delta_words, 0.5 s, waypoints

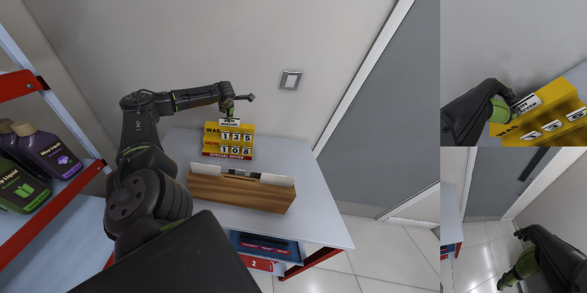R 447 79 -66, 0 100 0, 84 0 55, 96, tips 15 -12 123, 21 106 124, 4 106 125, -13 107 122, -28 104 102. L 47 395 667, 1 100 10, -10 10 -99, 1, tips 15 -38 125, 24 -54 126, 7 -55 125, -10 -43 56, -22 -42 51. Base. Head 57 41. Camera 579, 0 66 75, 100 0 0

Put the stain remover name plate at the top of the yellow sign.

R right 0 tipaway 0 L down 2 open 14t500507500i499492500m500493500r500502506l500501503 B500500500 E499500
